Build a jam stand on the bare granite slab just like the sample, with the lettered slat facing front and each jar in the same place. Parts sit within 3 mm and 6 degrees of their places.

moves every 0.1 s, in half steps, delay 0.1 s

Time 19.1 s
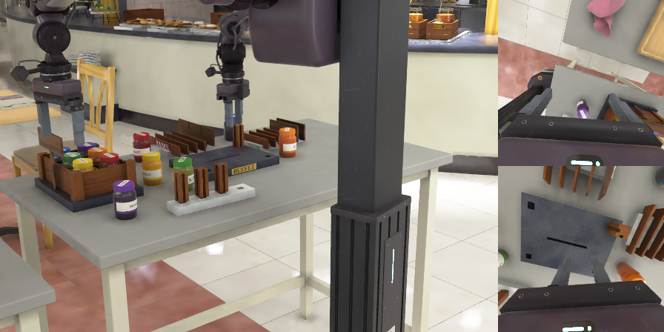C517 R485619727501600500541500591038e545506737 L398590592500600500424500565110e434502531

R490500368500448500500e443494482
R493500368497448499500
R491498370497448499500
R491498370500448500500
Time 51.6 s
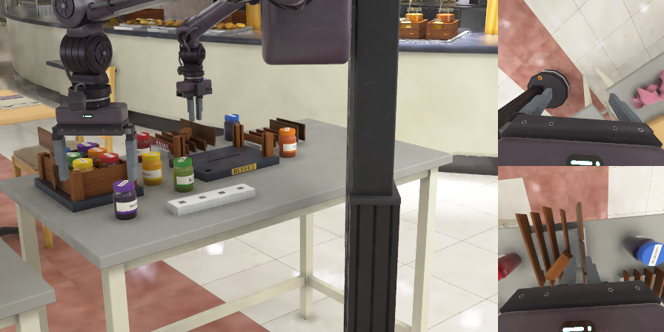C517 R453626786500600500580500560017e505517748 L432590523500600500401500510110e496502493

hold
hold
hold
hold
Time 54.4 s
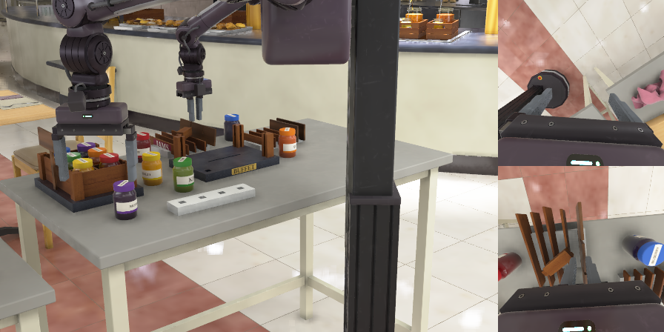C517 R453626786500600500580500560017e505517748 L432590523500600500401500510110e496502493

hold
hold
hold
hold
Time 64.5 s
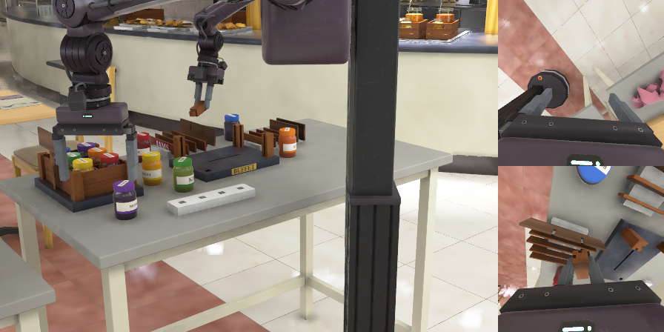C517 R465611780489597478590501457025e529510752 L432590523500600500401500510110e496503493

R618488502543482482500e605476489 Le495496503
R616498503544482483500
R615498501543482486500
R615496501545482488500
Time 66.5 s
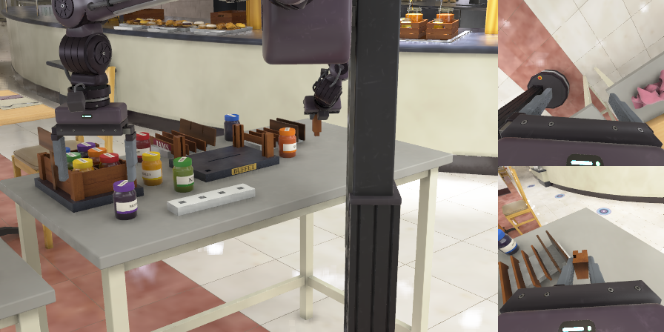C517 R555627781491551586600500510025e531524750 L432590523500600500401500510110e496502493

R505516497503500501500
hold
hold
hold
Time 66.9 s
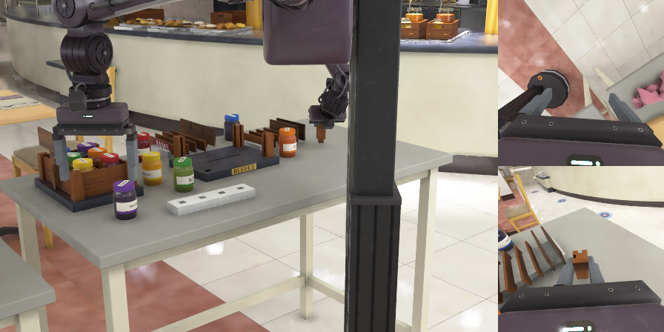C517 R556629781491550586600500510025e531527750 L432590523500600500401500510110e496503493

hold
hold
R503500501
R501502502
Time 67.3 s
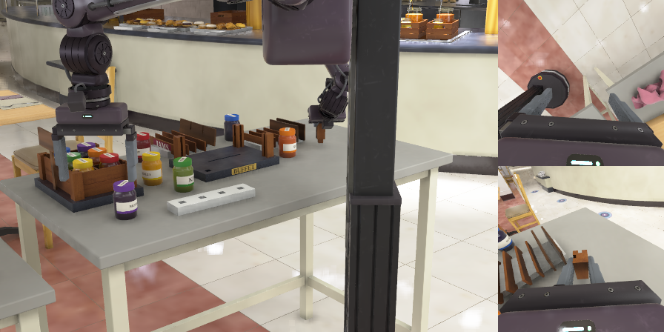C517 R556629781491550586600500510025e531527750 L432590523500600500401500510110e496503493

R501502502
hold
hold
R502500499
R502502499
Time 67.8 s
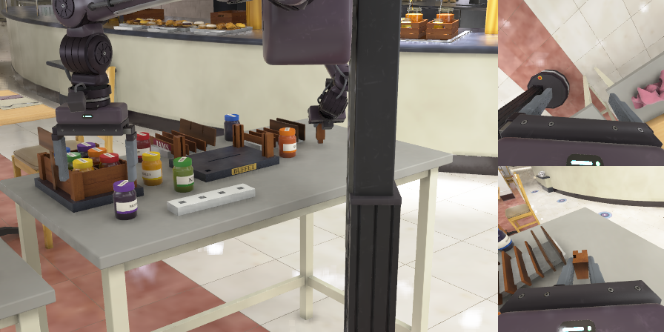C517 R556630781491550586600500510025e531527750 L432590523500600500401500510110e496503493

R502506499
R502508499
R502510499e506504498
R502510499e509504499
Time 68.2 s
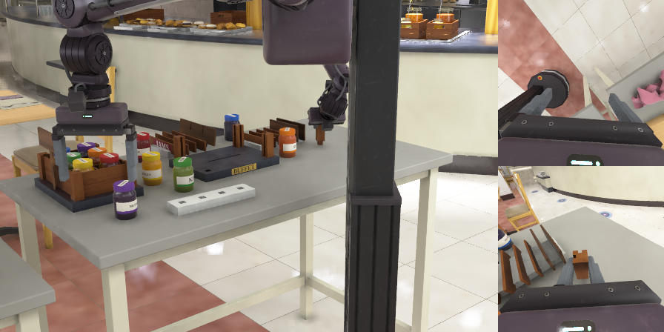C517 R555632781491550586600500510025e532528749 L432590523500600500401500510110e496503493

R502510499e505506497
R502510499e503506498
R502500499e500498500
hold
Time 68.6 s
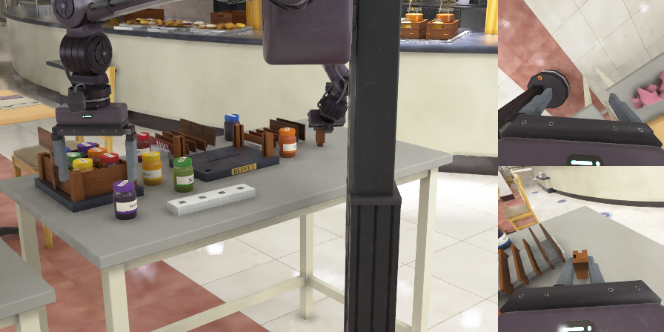C517 R555633781491549586600500510025e532529749 L432590522500600500401500510110e496503493

hold
hold
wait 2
R502500499500500500523
hold
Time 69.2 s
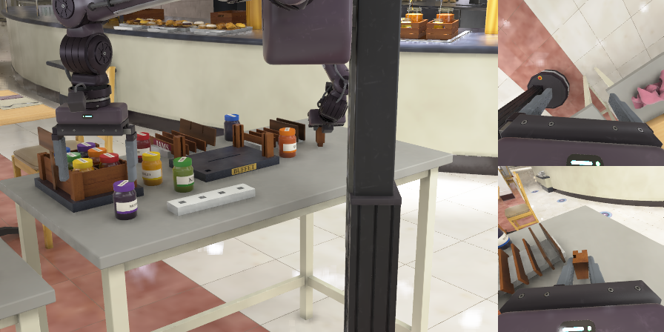C517 R555633781491550586600500510025e532528749 L432590523500600500401500510110e496502493

hold
hold
hold
hold
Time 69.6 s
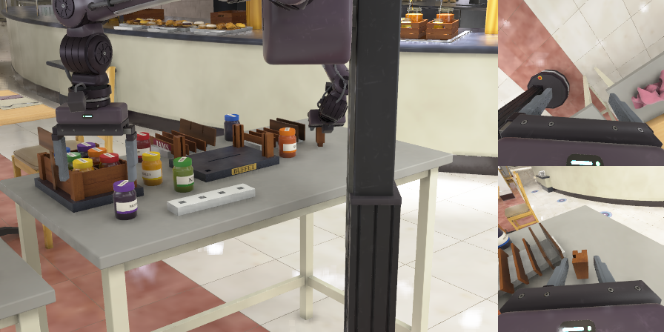C517 R555633781491550586600500510048e532528749 L432590523500600500401500510110e496502493

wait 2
R503486493
R505472485e507492503
R505458478e514490503
R505450475
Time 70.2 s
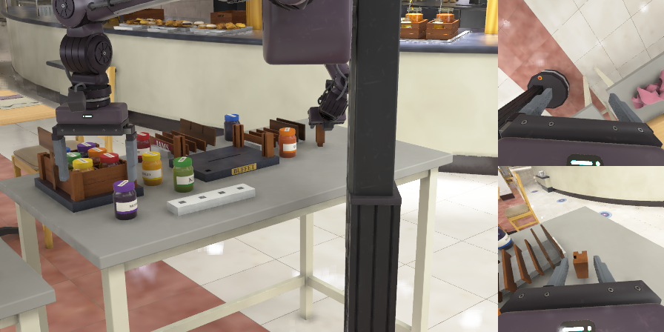C517 R556629779492550586600500510048e534527749 L432590523500600500401500510110e496503493

R503456479
R501472487500500500500e487500502
R502486496e485500503
Re493502500
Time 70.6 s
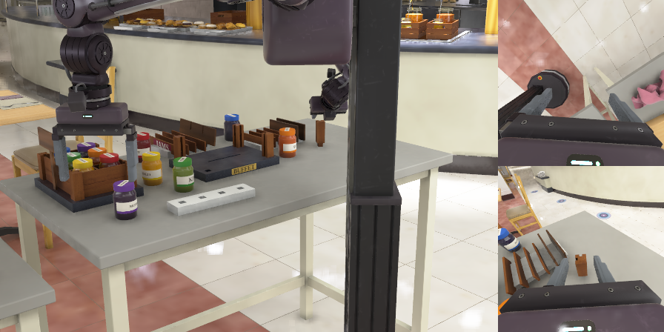C517 R556620775492550586600500509048e533526750 L432590523500600500401500510110e496503493

hold
hold
hold
hold
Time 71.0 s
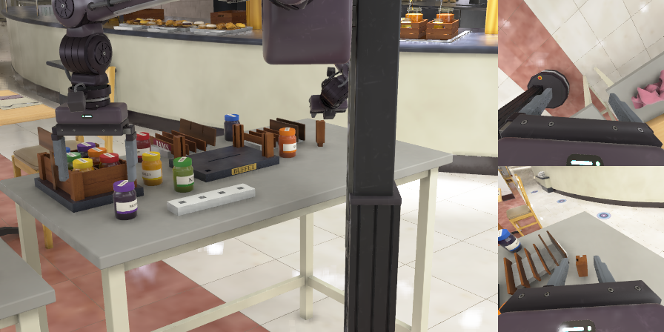C517 R556620775492550586600500509048e532526750 L432590523500600500401500510110e496502493

R502492499496500501500
R500488500488498500500
R499494503477498498500
R499504506467500497500
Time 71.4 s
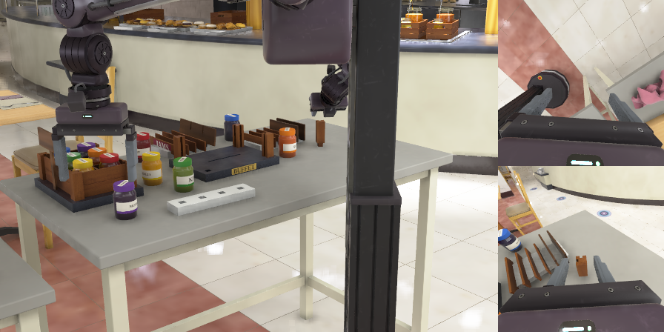C517 R556619775491556583599500510048e536514751 L432590523500600500401500510110e496502493

R502508506457500497500e535372491
R502508506449498495500e518380484
R501506509445498496490
R500506507445500496500
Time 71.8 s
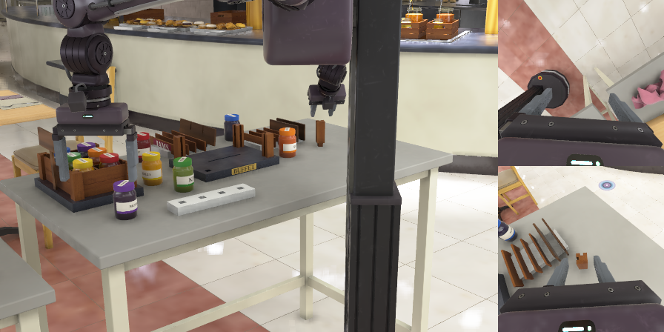C517 R556621777493580560599501511048e541490748 L432590523500600500401500510110e496503493

R502506506443500494500
R504504507443500494500
R504502507448500493500
R502502506453498495500
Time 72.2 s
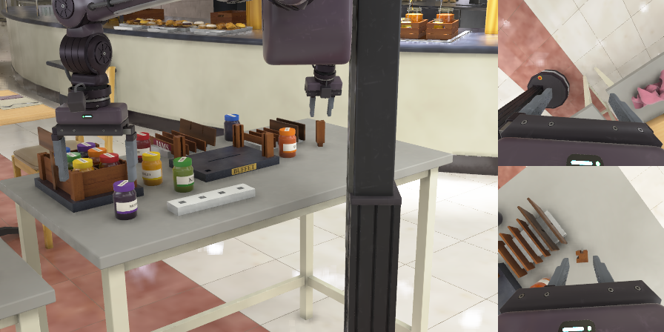C517 R556622779497597522599501510038e541483746 L432590523500600500401500510110e496503493

R499504503465498497500
R502512499480500499500
R502514496
R502506499498500501500
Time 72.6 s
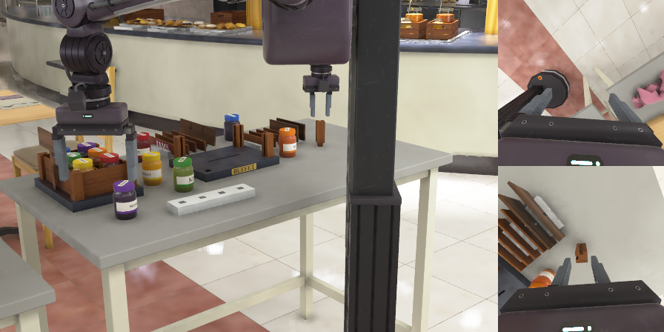C517 R556624780499600500599500510038e540486748 L432590523500600500401500510110e496503493

hold
hold
hold
hold
R503516498
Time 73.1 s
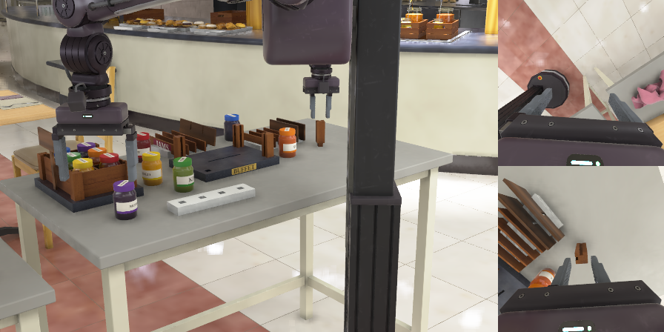C517 R555624780499600500599501510038e540487748 L432590523500600500401500510110e496503493

R503534498
R502540499501502497500
R501534502501502497477
R502520499
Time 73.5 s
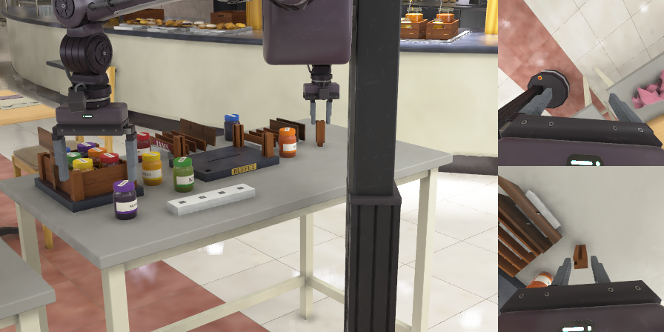C517 R556631780500600500600500509038e539494750 L432590523500600500401500510110e496503493

R503508498
hold
hold
hold
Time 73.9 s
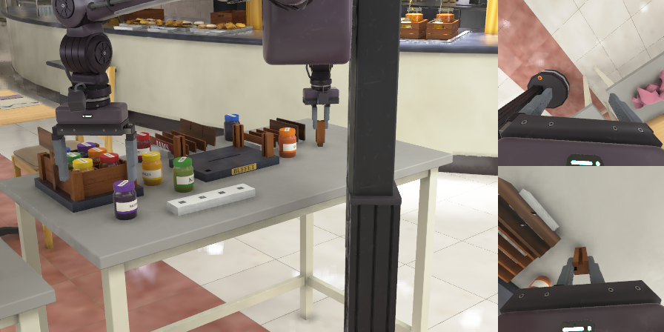C517 R556633780500600500600500509025e539495750 L432590523500600500401500510110e496503493

hold
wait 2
R502488499
R502470499
R502434499
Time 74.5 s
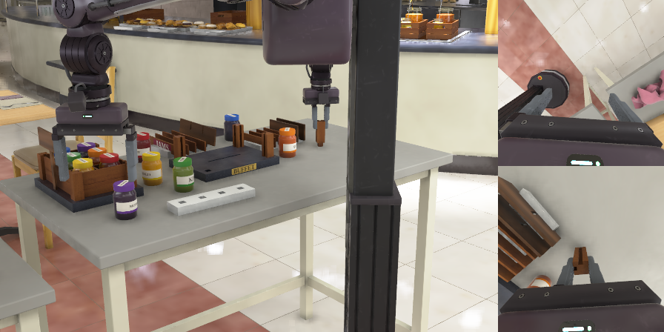C517 R556631780500600500600500509025e539492749 L432590523500600500401500510110e496503493

R501404497
R492392491500504500500
R477400479498508501500
R447434458498516501500e503428460
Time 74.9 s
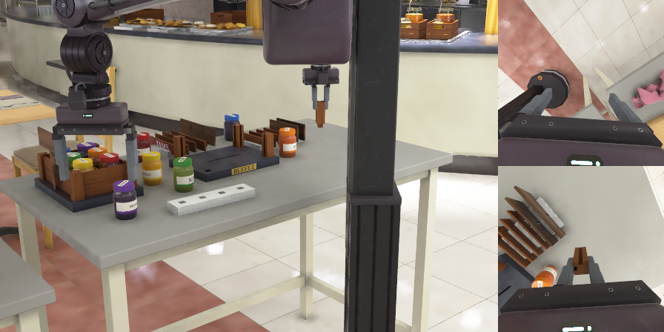C517 R554611779500600500600499507025e540472742 L432590523500600500401500510110e496503493

R417468439500526500500
R403488427500530500500
R399496422498532501500
R399500418498532501500
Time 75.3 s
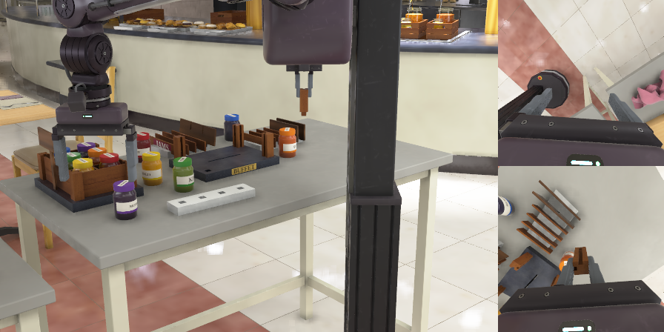C517 R532604763500600500599500484025e540464736 L432590523500600500401500510110e496502493

R399500415500532500500
R401500414500532500500
R402502411498532501500
R403510410498532501500
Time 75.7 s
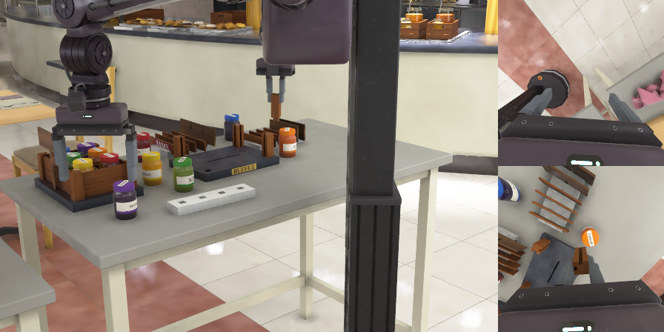C517 R513604746500600500593500463025e540466738 L432590523500600500401500510110e496503493

R405520409498532501500
R406534406500532500500
R407544405500532500500
R414544413500530500500
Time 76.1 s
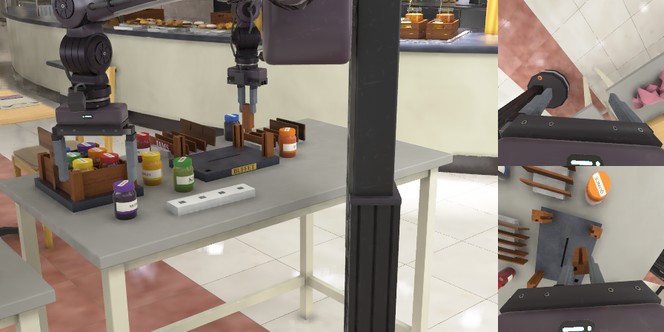C517 R491610725500600500581500442025e535489749 L432590523500600500401500510110e496503493

R423540419500528500500
R429540420500526500500
R430542419500526500500
R446534432500520500500
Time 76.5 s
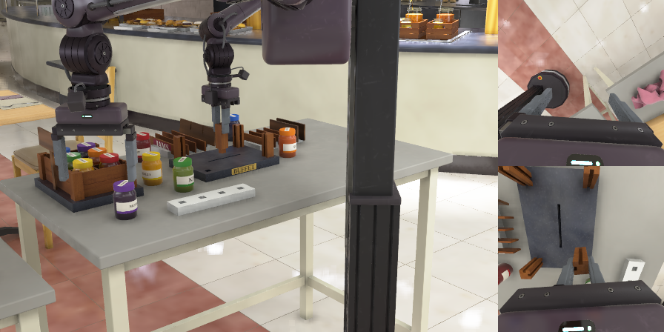C517 R473620707500600499567500426025e525528749 L432590523500600500401500510110e496503493

R472522461501510502500
R491510487501504502500
R502504496
hold
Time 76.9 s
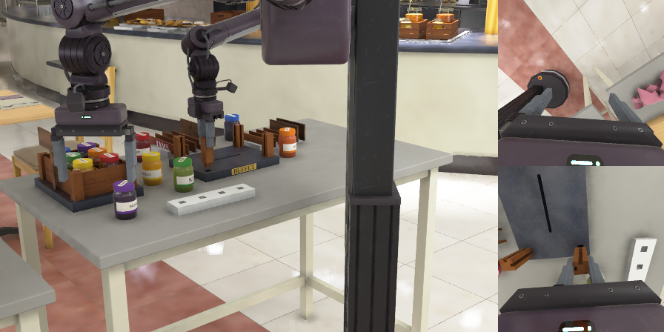C517 R467624699499600500561501421025e521536746 L432590522500600500401500510110e496503493

R503500501
hold
R501504502
R502512503
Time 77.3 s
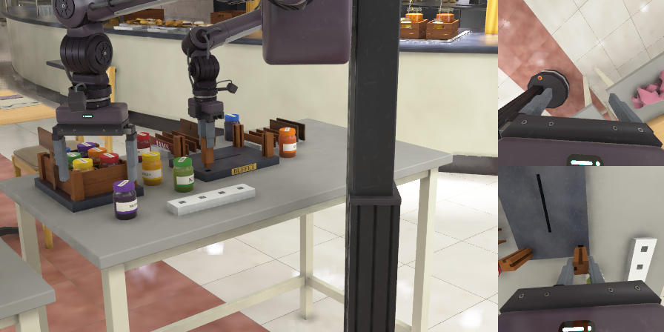C517 R467624699499600500561500421025e521537746 L432590523500600500401500510110e496503493

R504514502
R504510502
R503508501
R503508501
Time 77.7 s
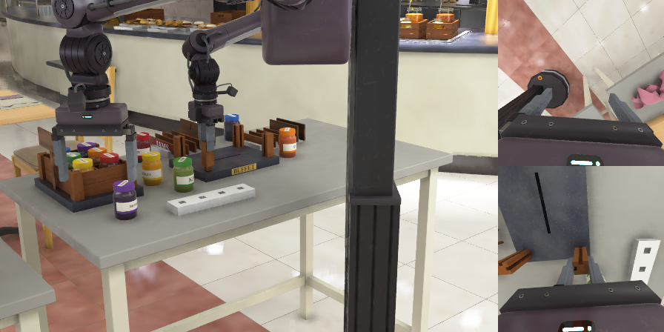C517 R467627700500600500561500421025e522537746 L432590523500600500401500510110e496503493

R501506502
hold
hold
hold
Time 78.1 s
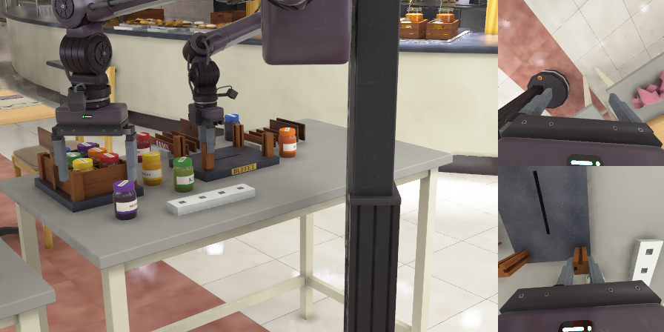C517 R467628700500600500561500421025e522538746 L432590523500600500401500510110e496503493

R502504499
R502508499
R503510501
R501508502500500500513
hold
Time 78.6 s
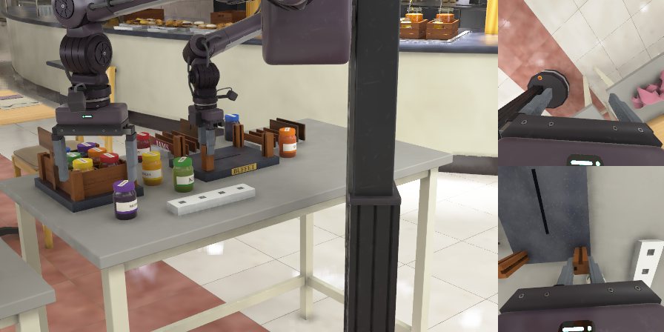C517 R467630700500600500561500421025e522539745 L432590523500600500401500510110e496503493

R503502501
hold
hold
hold
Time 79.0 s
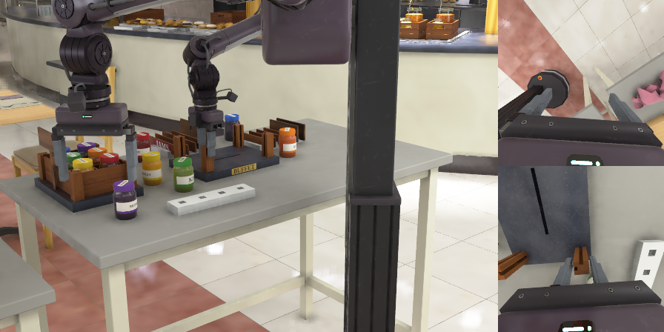C517 R467631700500600500561500421038e522539745 L432590523500600500401500510110e496503493

hold
hold
R503484501
R503466501
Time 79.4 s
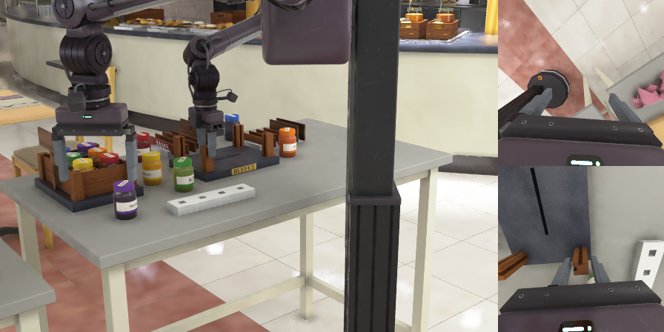C517 R467630700500600500561500421038e522538745 L432590523500600500401500510110e496503493

R501452502e490474511
R499446506500504500500e487464513
R500462529499514498500
R496486555497528499480
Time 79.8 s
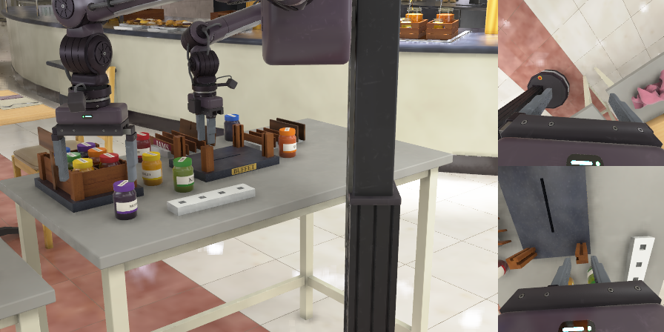C517 R467620702500600500557500418038e521531748 L432590522500600500401500510110e496503493

R493498588496544498500
R488500613494556499500
R485500624494562499500
R485498624494564499500
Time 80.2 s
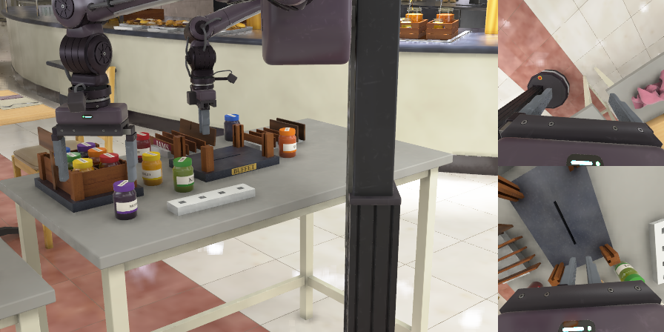C517 R464620725500600496520496402018e527520751 L432590523500600500401500510110e496503493

R485498624494566499500
R485498624494564502500
R485498624495564503500
R484498625497564502500
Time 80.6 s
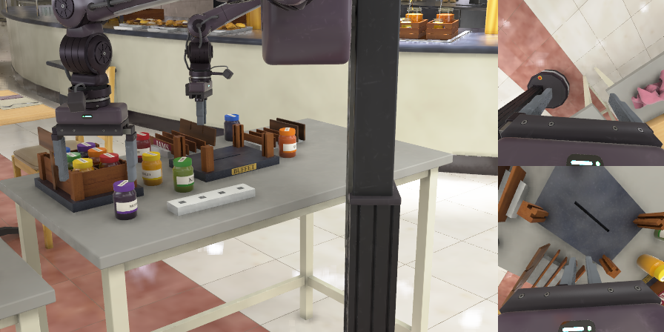C517 R460620753497600492470492405018e528516751 L432590523500600500401500510110e496503493

R484498625497564502500
R484502622495562503500
R487510611498556504500
R490520590499548503500
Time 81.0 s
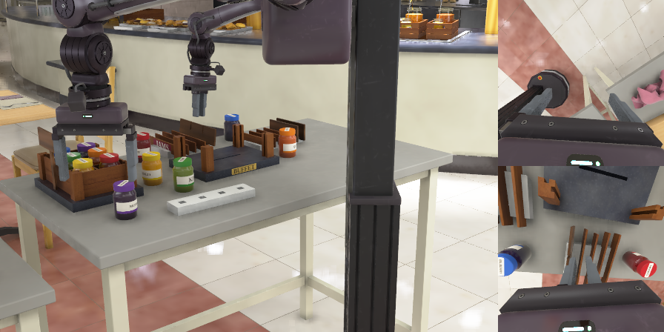C517 R456620780491599491430487429018e521526749 L432590523500600500401500510110e496503493

R494526554500530500500
R499526520500512500500
R503514505
R504502499503500501500
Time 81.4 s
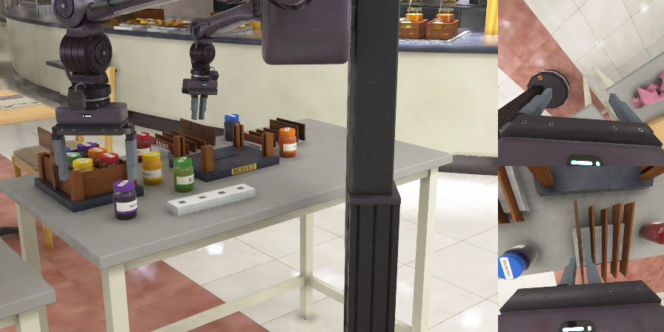C517 R455626788489599491421486440018e513532747 L431590523500600500401500510110e496503493

hold
hold
hold
hold
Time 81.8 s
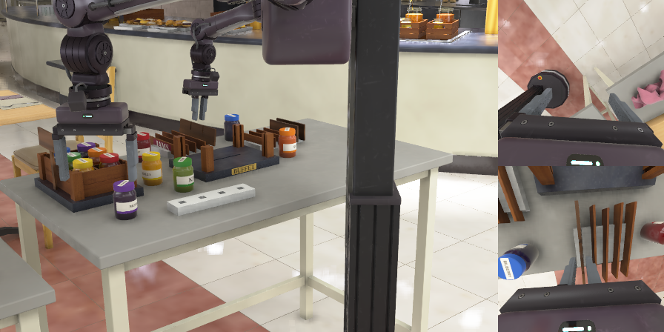C517 R455626788489599492421487440018e514532747 L432590523500600500401500510110e496503493

R501498497
R499496496
hold
hold
